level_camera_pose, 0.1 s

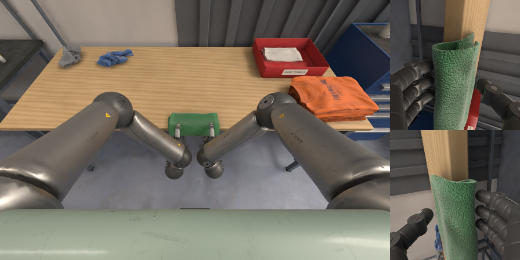R 78 690 431, 1 31 95, 0 95 -31, 58, tips 0 -40 145, 23 36 147, 0 36 146, -23 37 147. L -81 691 428, 0 32 95, 0 -95 32, 58, tips 0 39 145, 23 -36 147, 0 -37 147, -23 -35 146. Base. Head 0 57. Camera 1494, 0 84 54, 100 0 0
R520672358501531595500595469058t500500500i500500500m500500500r500500500 L480673357500532595500405532058t500500500i500500500m500500500r500500500 B500500500 E500500

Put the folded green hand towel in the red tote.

R520672358501531595500595469049t500505500i500495500m500495500r500495500 L480672357500532595500405532049t500495500i500505500m500505500r500505500
